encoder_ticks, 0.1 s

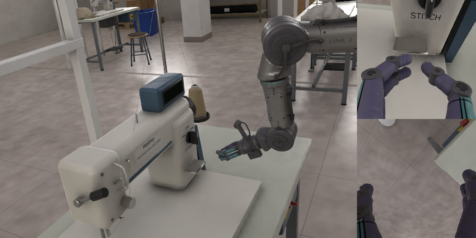R joints 140 -3 46 85 -28 -67 -38, 326 7 1130, 0 0 -100, 0 100 0, 83, tips 0 -50 96, 8 49 97, -8 49 97. L joints 109 64 -12 106 163 -69 -98, 251 498 908, 64 63 -44, 70 -72 0, 9, tips 0 10 96, 8 -10 96, -8 -10 96. Torso joints 415. Camera -504 794 1371, 89 -22 -40, -29 -95 -11
3645,2013,2576,3011,1727,1291,1617,83,0,-50,96,8,49,97,-8,49,97,3291,2776,1912,3252,3907,1260,930,9,0,10,96,8,-10,96,-8,-10,96,415

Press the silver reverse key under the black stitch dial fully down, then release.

3645,2012,2576,3011,1727,1291,1617,83,0,-50,96,8,49,97,-8,49,97,3293,2775,1911,3253,3905,1262,931,10,0,11,96,8,-11,97,-8,-11,97,415
